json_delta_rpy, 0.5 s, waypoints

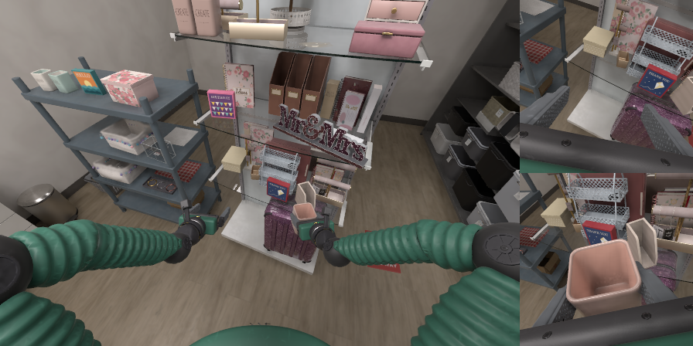R 558 -171 260, 81 14 -58, 17 -99 0, 72. L 553 169 311, 82 -11 -56, -14 -99 0, 104. Base. Head 0 45. Camera 118 -7 931, 71 0 -71, 0 -100 0

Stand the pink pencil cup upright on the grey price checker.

{"right": {"position": {"x": -1.7, "y": 0.9, "z": 1.6}, "rotation": {"roll": 0.1, "pitch": -0.1, "yaw": 0.0}, "grip": 0.56}, "left": {"position": {"x": -1.4, "y": 1.0, "z": 0.6}, "rotation": {"roll": 0.1, "pitch": -0.1, "yaw": 0.0}}, "base": {"forward": -16.6, "left": 149.3, "turn_left": 12.6}, "head": {"pan": 0.1, "tilt": 0.1}}
